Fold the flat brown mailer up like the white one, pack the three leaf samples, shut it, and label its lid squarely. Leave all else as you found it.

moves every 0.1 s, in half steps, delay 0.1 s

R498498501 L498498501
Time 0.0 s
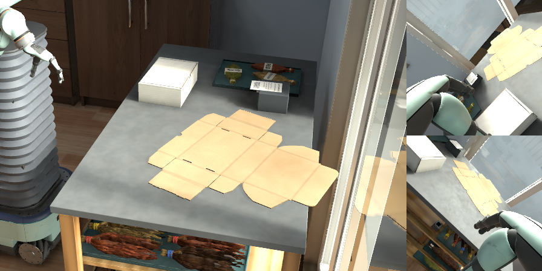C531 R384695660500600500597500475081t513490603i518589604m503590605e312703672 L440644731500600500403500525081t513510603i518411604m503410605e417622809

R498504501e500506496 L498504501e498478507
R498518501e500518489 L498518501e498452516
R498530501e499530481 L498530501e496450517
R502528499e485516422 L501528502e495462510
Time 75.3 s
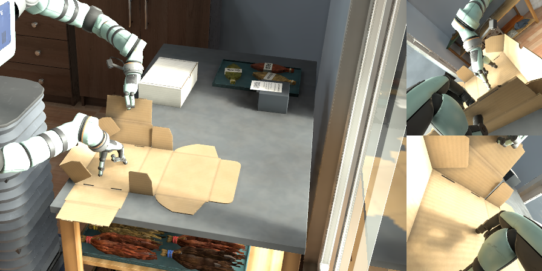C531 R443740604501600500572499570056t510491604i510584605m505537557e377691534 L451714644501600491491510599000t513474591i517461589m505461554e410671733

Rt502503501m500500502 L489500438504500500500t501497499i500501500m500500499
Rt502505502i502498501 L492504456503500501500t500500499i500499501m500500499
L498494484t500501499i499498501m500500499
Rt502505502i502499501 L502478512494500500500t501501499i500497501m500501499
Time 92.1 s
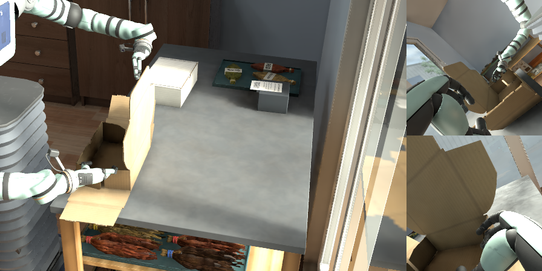C531 R439725583517523596598503482038t513505595i512574597m505537562e337705538 L454704681501583444499556583016t514481590i514441592m505463562e388673746

Rt490499498i496505499 Lt500506508i500491509m499498513
Lt501518514i501480513m499486532
Ri496504499 Lt500525512i502474509m498460540
Lt499524505i503482504m499451530
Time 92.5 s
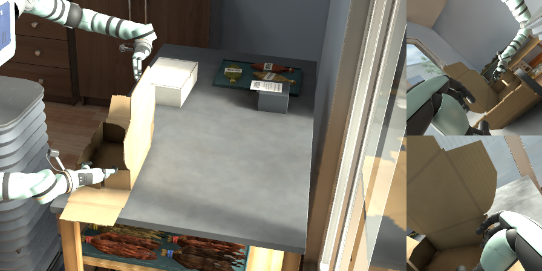C531 R439725583517523596598503482038t513505595i513575597m505537562e337705538 L454704681501583444499556583027t515487598i514431601m504462576e388673746

Rt490498499 Lt498514499i502490499m499459512
Rt490497499 Lt498507498i502497499m500478501
Ri495504499
Rt491496499
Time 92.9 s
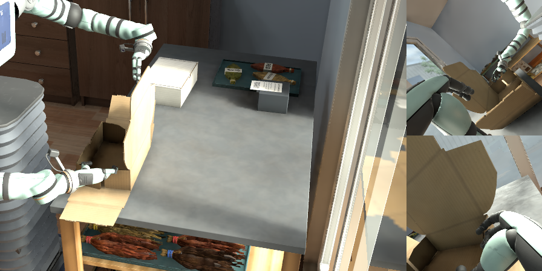C531 R439725583517523596598503482038t513505595i513574597m505537562e337705539 L454704681501583444499556583081t513509603i516413605m503413605e388673746

hold
Rt491496499i495504499 Li501497499
hold
Rt491496499
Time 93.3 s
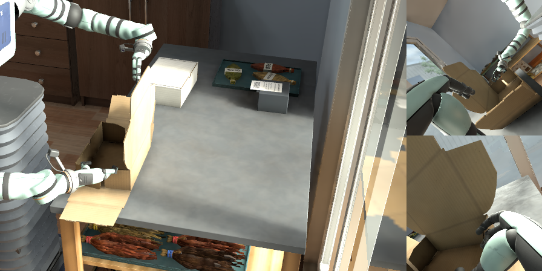C531 R439725583517523596598503482040t514502595i513574596m505537562e337705539 L454704681501583444499556583081t513511603i517414605m503411605e388673746

Ri495504499
Rt491496499
Rt492497499
Rt492497499i495504499
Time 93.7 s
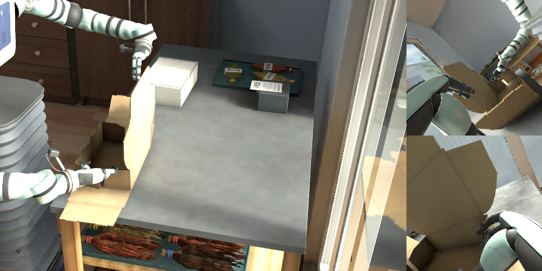C531 R439725583517523596598503482043t514500595i513574596m505537562e337705539 L454704681501583444499556583081t513511603i518413605m503411605e388673746

Rt491497498
hold
hold
Rt492498499
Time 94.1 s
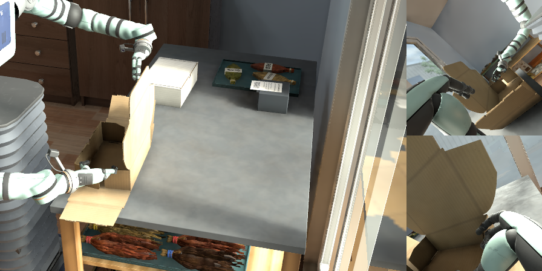C531 R439725583517523596598503482045t515497595i513573596m505537562e337705539 L454704681501583444499556583081t513511603i518413605m503411605e388673746

Rt493498499
Rt494498499
hold
Rt495498498
Rt496499498
Rt497499498
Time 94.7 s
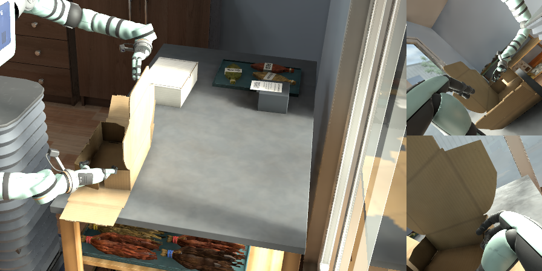C531 R439725583517523596598503482046t514496595i513573596m505537562e337705538 L454704681501583444499556583081t513511603i518412605m503411605e388673746

Rt498499499
Rt498499499i495505500
Rt498499499
Rt498499499
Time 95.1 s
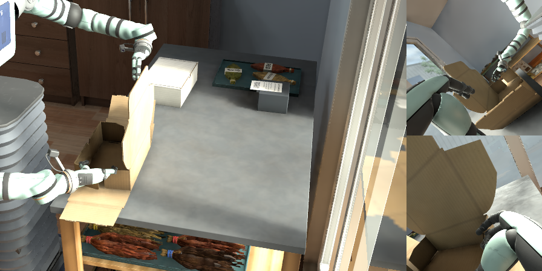C531 R439725583517523596598503482046t516496594i513573596m505537562e337705539 L454704681501583444499556583081t513511603i518412605m503411605e388673746

Rt499499499
hold
Rt499499499
Rt499499499
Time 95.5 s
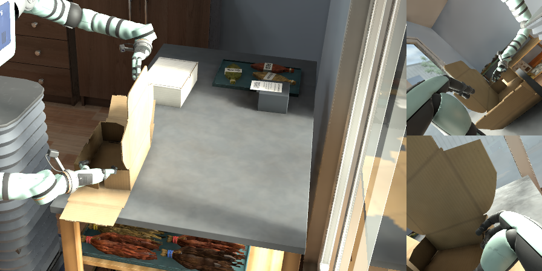C531 R439725583517523596598502482046t517496594i513573597m505537562e337706539 L454704681501583444499556583081t513511603i518412605m503411605e388673746

hold
Ri496506499
hold
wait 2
Ri495507498
